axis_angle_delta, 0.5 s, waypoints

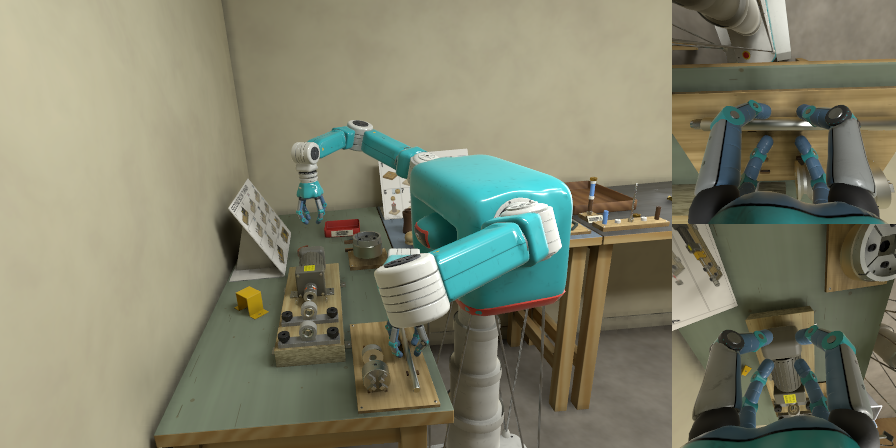R 404 -335 201, -1 0 -100, -49 87 0, 38, tips 0 -26 123, 26 0 123, 0 26 123, -26 0 123. L 254 155 20, 0 1 -100, -58 81 0, 42, tips 0 27 123, 28 0 123, 0 -27 123, -28 0 123. Base. Camera 501 958 634, -12 -93 -33, -98 16 -8

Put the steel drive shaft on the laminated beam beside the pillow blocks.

right gripper: 3.8; thumb: 0.0 0.0 0.0; index: 0.0 0.0 0.0; middle: 0.0 0.0 0.0; ring: 0.0 0.0 0.0
left position: 0.0 0.0 -1.2; rotation: -0.13 0.09 0.99 0.5; thumb: 0.0 0.0 0.0; index: 0.0 0.0 0.0; middle: 0.0 0.0 0.0; ring: 0.0 0.0 0.0
